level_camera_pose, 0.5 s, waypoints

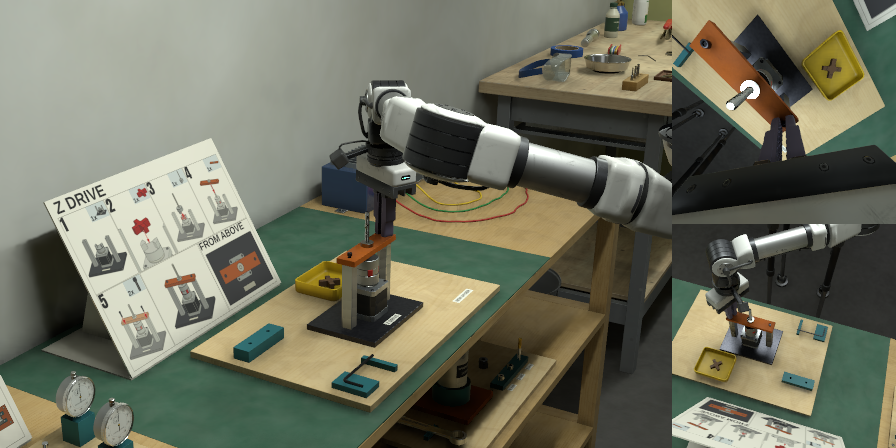R 84 601 1588, 0 100 1, -54 -1 84, 7. Base. Camera 761, 0 35 94, 100 0 0
R521650647500600501446499584007 B500500500

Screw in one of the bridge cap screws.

R521650647500600501496499600000
